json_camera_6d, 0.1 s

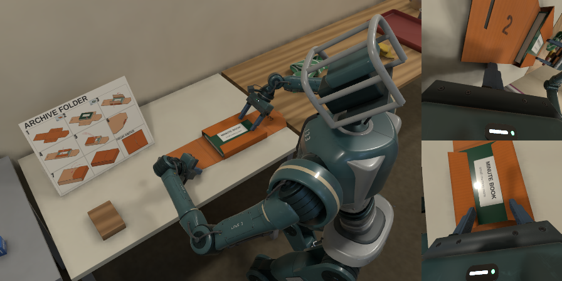R 154 -77 1573, -52 79 31, -54 -59 60, 74. L -48 117 1422, 52 14 85, 50 -85 -16, 0. Base. Camera 1098, -3 -71 -70
{"right": {"position": [0.154, -0.077, 1.573], "rotation": [-0.659, -0.145, -0.738, -0.539, -0.592, 0.598], "gripper": 0.074}, "left": {"position": [-0.048, 0.117, 1.422], "rotation": [-0.696, -0.506, 0.509, 0.500, -0.851, -0.163], "gripper": 0.000}, "base": [0.000, 0.000, 0.000]}

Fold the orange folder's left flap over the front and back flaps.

{"right": {"position": [0.157, -0.064, 1.584], "rotation": [-0.669, -0.118, -0.734, -0.557, -0.575, 0.599], "gripper": 0.075}, "left": {"position": [-0.049, 0.116, 1.423], "rotation": [-0.602, -0.645, 0.470, 0.610, -0.752, -0.250], "gripper": 0.000}, "base": [0.000, 0.000, 0.000]}
